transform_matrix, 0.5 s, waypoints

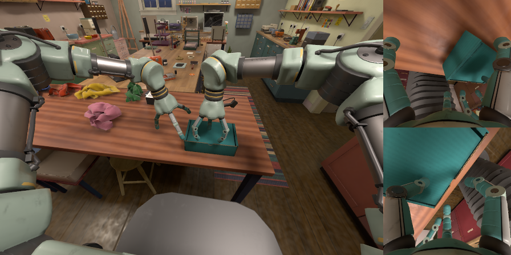R 465 -5 108, -14 0 -99, -99 -1 14, 77, tips 0 -46 147, 40 23 147, -41 23 147. L 518 141 89, 0 -31 -95, 87 -47 15, 142, tips 0 95 139, 82 -48 138, -83 -48 138. Base. Camera 110 13 469, 72 10 -68, 14 -99 0
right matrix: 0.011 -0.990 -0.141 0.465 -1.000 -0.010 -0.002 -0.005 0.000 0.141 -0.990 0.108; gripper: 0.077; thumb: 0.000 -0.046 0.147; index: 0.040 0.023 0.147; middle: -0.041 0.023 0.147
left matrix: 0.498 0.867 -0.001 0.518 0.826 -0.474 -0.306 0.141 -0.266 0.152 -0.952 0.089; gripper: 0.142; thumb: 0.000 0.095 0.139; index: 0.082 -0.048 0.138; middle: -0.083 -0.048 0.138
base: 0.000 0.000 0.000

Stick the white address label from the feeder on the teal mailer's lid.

right matrix: 0.605 -0.796 0.019 0.493 -0.785 -0.592 0.182 -0.060 -0.134 -0.125 -0.983 0.136; gripper: 0.043; thumb: 0.000 -0.032 0.147; index: 0.028 0.016 0.147; middle: -0.027 0.016 0.147
left matrix: 0.608 0.765 0.212 0.550 0.792 -0.567 -0.224 0.221 -0.051 0.305 -0.951 0.121; gripper: 0.135; thumb: 0.000 0.078 0.146; index: 0.063 -0.036 0.146; middle: -0.063 -0.036 0.146
